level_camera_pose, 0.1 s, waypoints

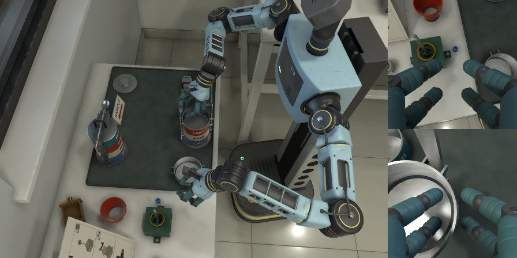R -21 1136 732, -41 82 -39, -68 0 73, 18, tips 19 -17 131, 19 17 131, -19 17 131, -19 -21 131. L -20 1025 383, -55 82 15, 26 0 97, 21, tips 18 19 131, 19 -19 131, -19 -19 131, -19 19 131. Base. Camera 1260, 0 87 50, 100 0 0
R495784433459582461432500573018t500500500i500500500m500500500r500500500 L495756346445582515526500597021t500500500i500500500m500500500r500500500 B500500500

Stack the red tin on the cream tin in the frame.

R495783433458582461432500573027t500492500i500508500m500508500r500493500 L495757346i500501500
